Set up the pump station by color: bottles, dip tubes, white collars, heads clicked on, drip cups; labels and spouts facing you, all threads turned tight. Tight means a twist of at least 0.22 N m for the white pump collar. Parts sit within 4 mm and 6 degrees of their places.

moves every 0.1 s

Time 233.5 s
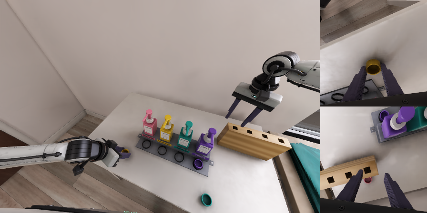C544 R588599326500600500431500572056e624530260 L455642307525591534420500560039e371554262

L507481500500499500496e501495505
L524479499500496500500e511504521
L541481498500494500500
L549486498501492500500
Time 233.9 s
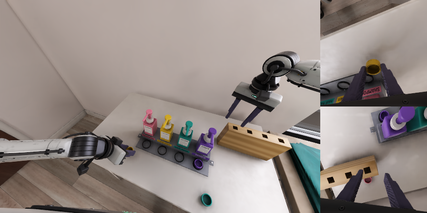C544 R588599326500600500431500572056e624530260 L465634306523591535417500556039e377557270

L552491497500491500500
L554495498500491500500
L554497501500492500500e562525536
L552504505500493499500e559519527
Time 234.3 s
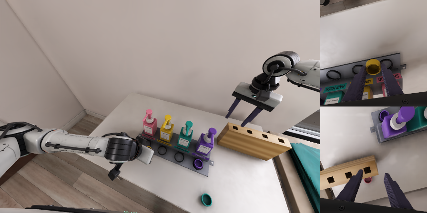C544 R588599326500600500431500572056e624530260 L488631306518591538410500544039e402570288

L546511510501494499500
L531515512501496500500
L516514511
L506508507500500499500
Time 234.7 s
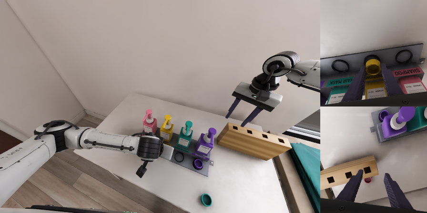C544 R587599326500600500431500572056e624530260 L503636310515591540407499538039e418576293

hold
hold
L500500500
L500501500
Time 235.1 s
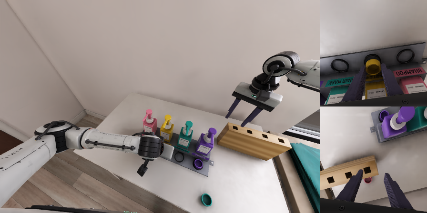C544 R587599326500600500431500572056e624530260 L503637311516590540407500538039e418576293

L500505500
L501508499
L501509499
L500508500
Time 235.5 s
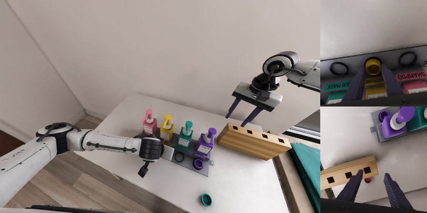C544 R588599326500600500431500572056e624530260 L504640311516591539407500538039e418577292

hold
hold
L500501500500500500517
hold
hold
